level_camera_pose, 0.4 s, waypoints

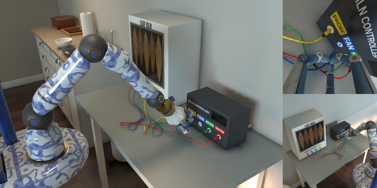R 183 696 1020, 60 74 30, 71 -33 -62, 1, tips 0 -9 133, 5 3 130, -8 7 133. Base. Camera 758, -2 46 89, 100 5 0
R546674505560574530571467438001t500500500i500500500m500500500 B500500500

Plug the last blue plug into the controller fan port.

R549675506560574529571467437000t500507495i495497496m509493492
